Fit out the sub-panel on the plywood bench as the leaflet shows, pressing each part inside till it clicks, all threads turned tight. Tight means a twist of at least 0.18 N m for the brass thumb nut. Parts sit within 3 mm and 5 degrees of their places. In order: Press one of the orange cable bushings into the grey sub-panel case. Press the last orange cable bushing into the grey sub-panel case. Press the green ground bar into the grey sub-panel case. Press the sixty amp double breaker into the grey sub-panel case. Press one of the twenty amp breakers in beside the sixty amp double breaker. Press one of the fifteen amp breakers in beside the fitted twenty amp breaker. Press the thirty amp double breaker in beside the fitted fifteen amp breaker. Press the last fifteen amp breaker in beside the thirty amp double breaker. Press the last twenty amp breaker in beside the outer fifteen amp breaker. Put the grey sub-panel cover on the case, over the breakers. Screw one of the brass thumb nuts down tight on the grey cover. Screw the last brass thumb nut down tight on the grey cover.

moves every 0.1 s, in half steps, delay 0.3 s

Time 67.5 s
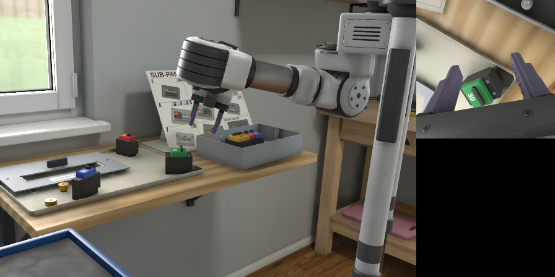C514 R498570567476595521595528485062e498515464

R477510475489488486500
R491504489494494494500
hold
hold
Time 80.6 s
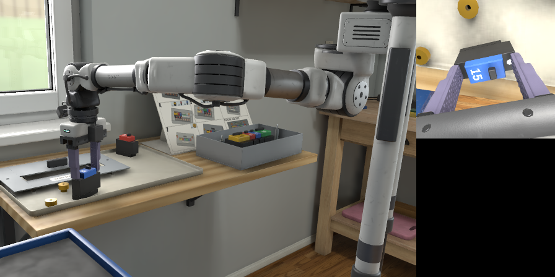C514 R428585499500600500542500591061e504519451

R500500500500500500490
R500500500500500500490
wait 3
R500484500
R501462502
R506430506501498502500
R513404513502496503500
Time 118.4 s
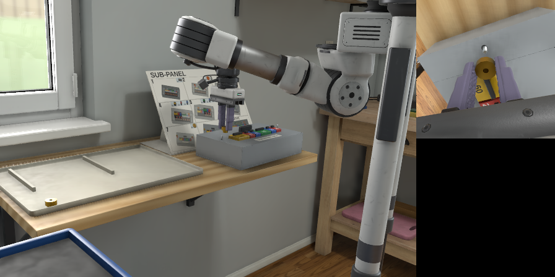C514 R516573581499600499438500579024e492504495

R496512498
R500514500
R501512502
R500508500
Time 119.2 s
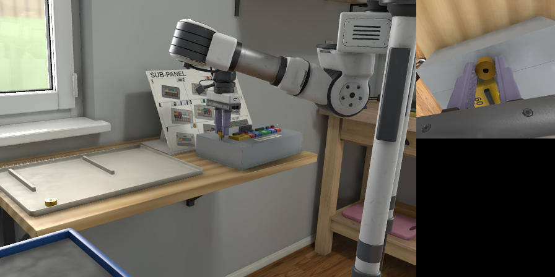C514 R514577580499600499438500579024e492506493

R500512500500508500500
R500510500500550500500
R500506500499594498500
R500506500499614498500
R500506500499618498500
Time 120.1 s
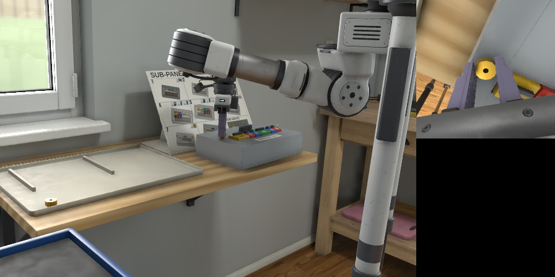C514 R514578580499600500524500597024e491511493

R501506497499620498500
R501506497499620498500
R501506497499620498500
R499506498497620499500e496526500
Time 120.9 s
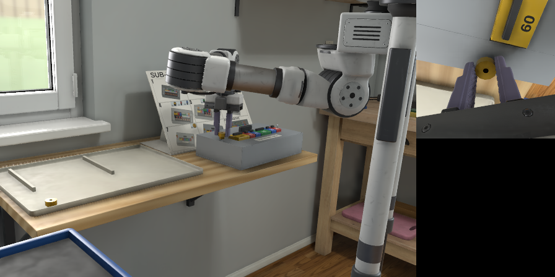C514 R514578580499600500590501456024e489520493

R497506499499620498500
R497506499499620498500
R497506499497620499500
R497504499497620499500e499518506
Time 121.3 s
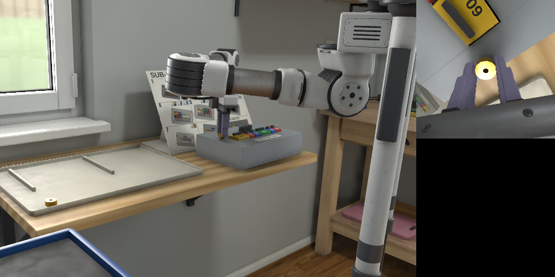C514 R514578580499600500523501403024e489523493

R497504499497620499500
R498504501499620498500
R498504501499620498500
R498504501499612498510
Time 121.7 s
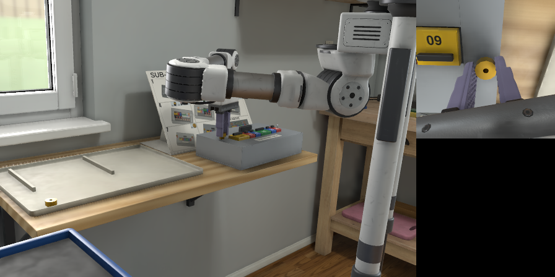C514 R514578580500600500438500421024e488526493

R498504501500570500508
R498504501500526500500
hold
R500500500500492500500
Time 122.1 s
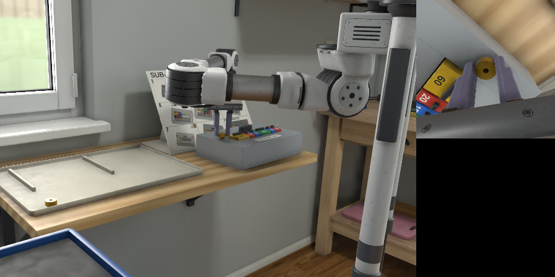C514 R514578580500600500400500491027e488528494

R500500500500452500500
R500500500500408500500
R500500500501388502500e501494502
R500500500499384503500
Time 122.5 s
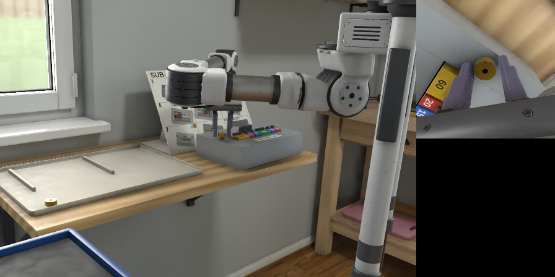C514 R514578580500600500401500489032e488529494

R500500500500384500500
R500500500500384500500
R500500500501384502500
R500500500501384502500e501492497
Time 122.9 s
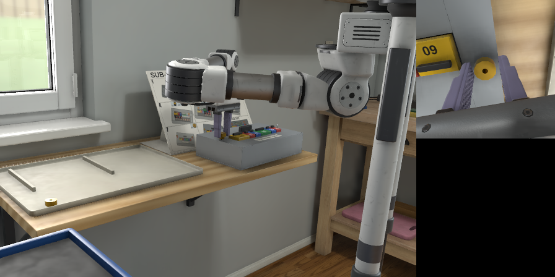C514 R514578580499600499441499420032e488527494

R500500500500384500500
R500500500500384500500
R500500500499384503500
R500500500499384503500
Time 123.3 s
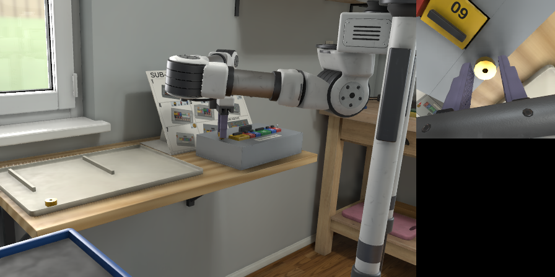C514 R514578580500600500523500403032e489524493

R500500500501384502500e501494497
R500500500501382502500
R500500500500382500500
R500500500500384500500
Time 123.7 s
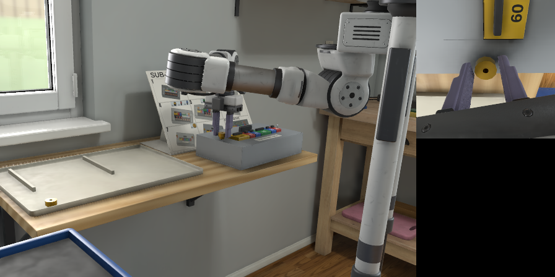C514 R514578580499600499589500455032e489521493

R500502500501384502500
R500500500501384502500
R500500500501384502500
R500500500498384501500
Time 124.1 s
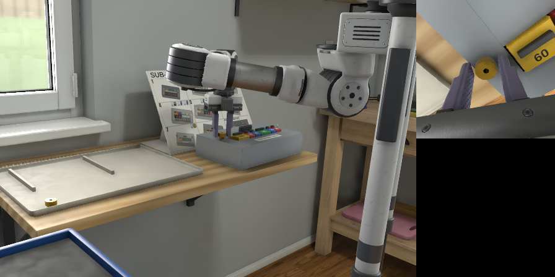C514 R514578580500600500592500540032e489518493

R499500498498384501500e503484501
R500500500501384502500
R500500500501384502500
R500500500500392500488
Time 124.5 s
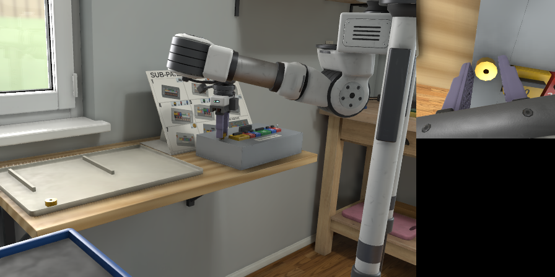C514 R514579580500600500539501592032e490513493

R500500500500432500500
R500500500500476500500
R500500500500496500500
R500500500500508500500
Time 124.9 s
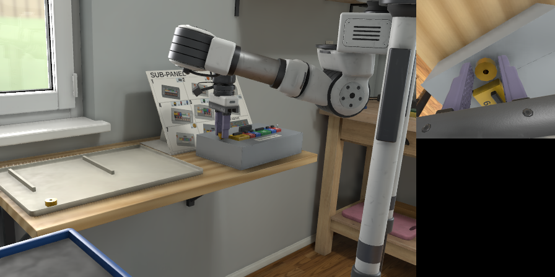C514 R514578580500600500456500590032e491509493

R500500500500548500500
R500500500500592500500
R500500500499612498500e493528500
R500500500499616498500
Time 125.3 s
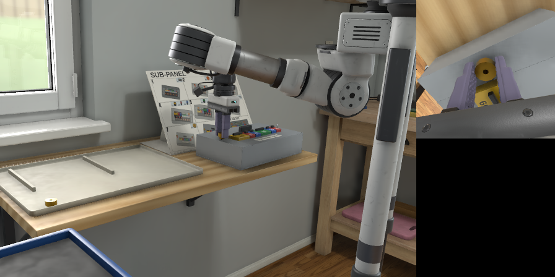C514 R514579580500600500449500586024e491508493

R500500500499616498500
R500500500499616498500
R499500498499618498500
R499500498499618498500
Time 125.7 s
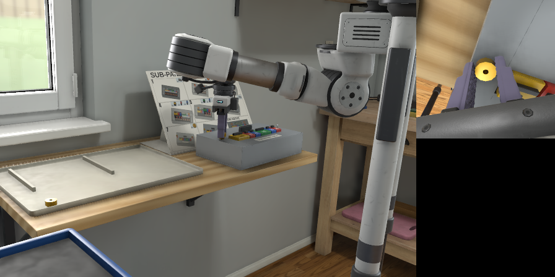C514 R514579580500600500533500595024e490513493

R499500498499616498500
R499500498501616497500e497526499
R499500498501616497500
R499500498499616498500
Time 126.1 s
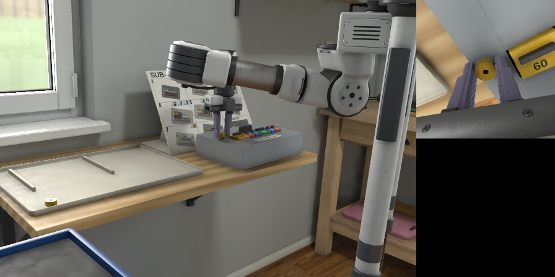C514 R514579580499600499594501535024e489517493

R499500498499616498500
R499500498499616498500
R499500498499616498500
R499500498499616498500
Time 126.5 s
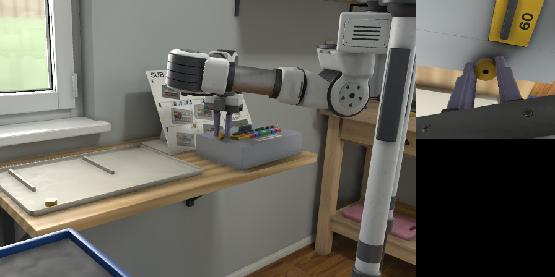C514 R514579580499600500592501461024e489521493

R497500499499616498500
R497500499499616498500e498520501
R497500499499616498500
R497500499500616500500
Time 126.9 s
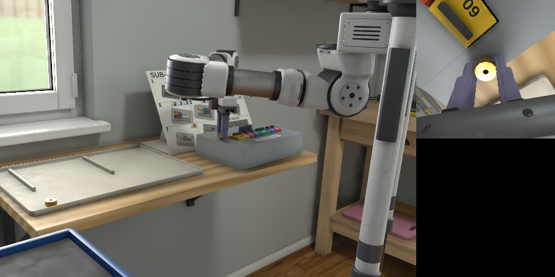C514 R514579580500600500519500402024e489524493

R498500501500616500500
R498500501500616500500
R498500501500618500500
R498500501499610498500
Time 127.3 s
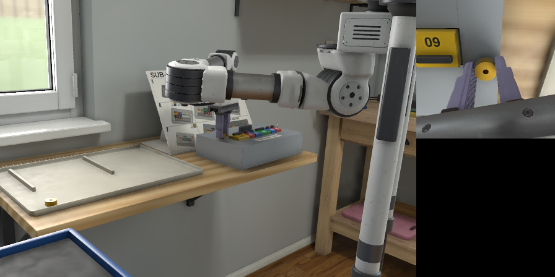C514 R514579580500600500437500422024e488527493

R498500501499568498500
R498500501500524500500
hold
hold
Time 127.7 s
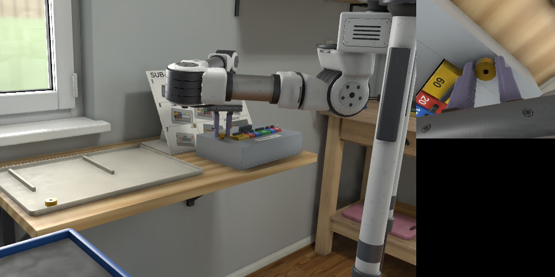C514 R514579580500600499400500492024e488528494

R498500501500500500510
R498500501500500500508
hold
hold
R501500502500472500500e499506498
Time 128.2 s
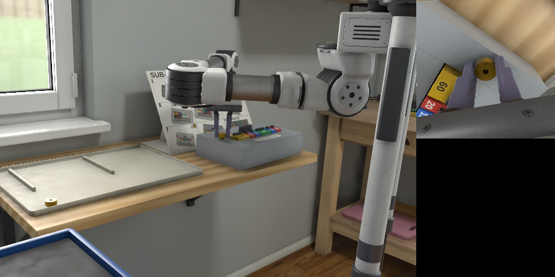C514 R514579580500600499400500497024e488529494

R503500501501426502500
R500500500501394502500
R499498498500386500500
R500500500500384500500
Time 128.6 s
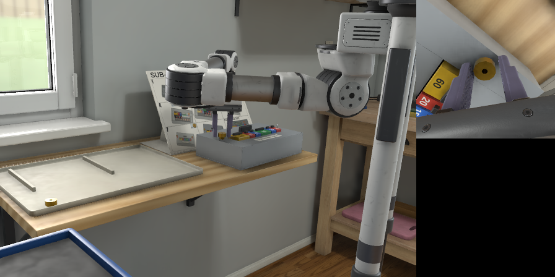C514 R514579580500600499401500489032e488529494

R500500500501384502500e501494502
R500500500501384502500
R500500500500384500500
R500500500500384500500
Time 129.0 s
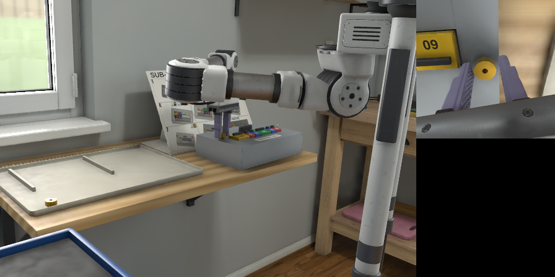C514 R514579580500600500450500414032e488527493

R500500500499384503500
R500500500499384503500
R500500500501384502500e501492497
R500500500500382500500
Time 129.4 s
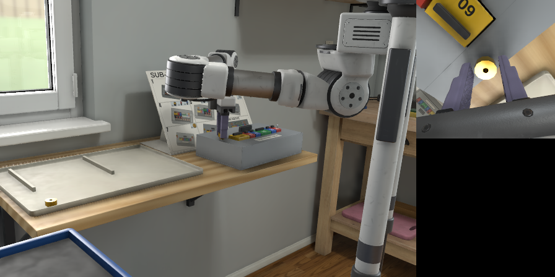C514 R514579580500600500534500406032e489524493

R500500500500382500500
R500500500501384502500
R502500499501384502500
R502500499501384502500e502488499
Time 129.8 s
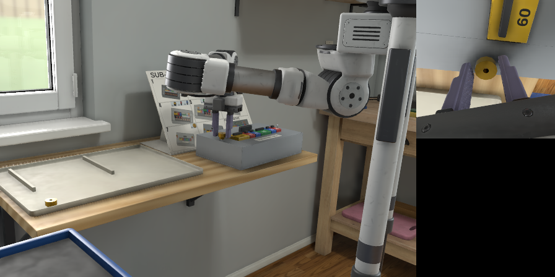C514 R514579580500600499594500466032e489522493

R500500500501384502500
R498500501500384500500
R500500500500384500500
R500500500499384503500
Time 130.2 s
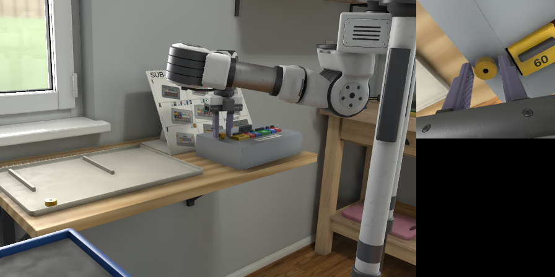C514 R514579580500600500587500550032e489518493

R499500498499384503500
R500500500500384500500e504482500
R500500500500384500500
R500500500501410502488
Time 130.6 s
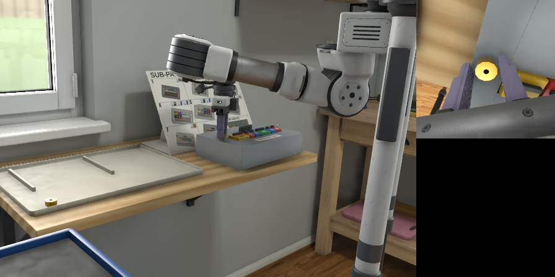C514 R514579580499600500518500598032e490513493

R500500500498456501500
R500500500500488500500
hold
hold
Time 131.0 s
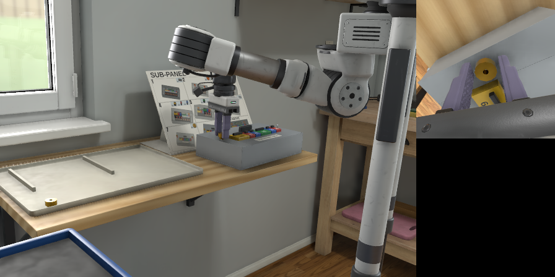C514 R514579580499600500451500587032e491509493

hold
R500500500500526500500
R500500500499572498495
R500500500499606498500e493528500
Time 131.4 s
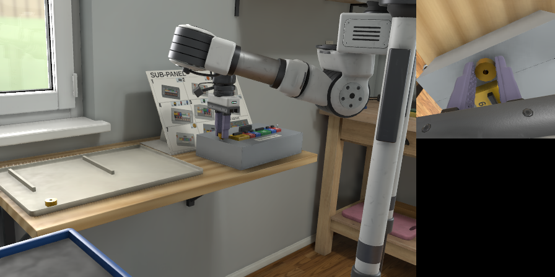C514 R514579580499600500447500585025e491508493

R500500500499616498500
R502500499499616498500
R502500499499616498500
R502500499499616498500
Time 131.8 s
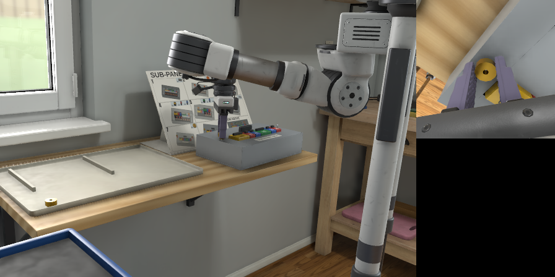C514 R514579580499600500501500600024e490511493

R501500497499616498500
R501500497499616498500e497524499
R501500497498616497500
R501500497498616497500
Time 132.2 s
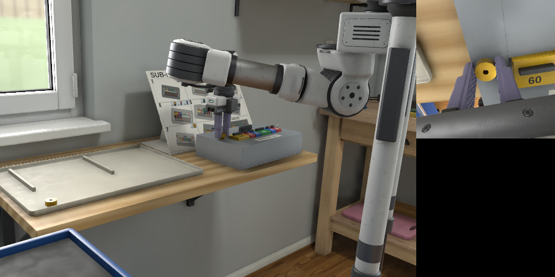C514 R514579580499600500577501564024e490516493

R499500498499616498500
R499500498499618498500
R499500498499618498500
R499500498499616498500
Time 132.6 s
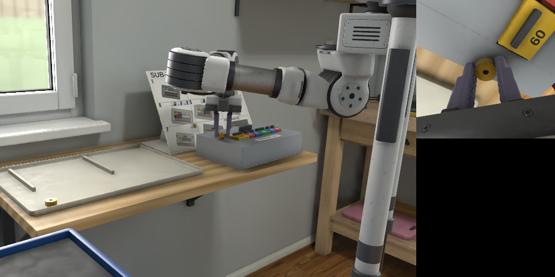C514 R514579580499600500598501482024e489520493

R499500498499616498500
R497500499499616498500e498518501
R497500499499616498500
R497500499499616498500
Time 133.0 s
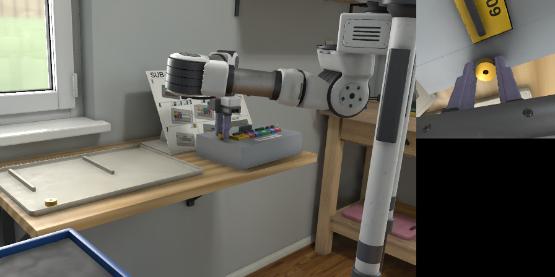C514 R514579580499600500549501413024e489523493

R497500499497616499500
R497500499500616500500
R498500501500616500500
R498500501500616500500e499512503
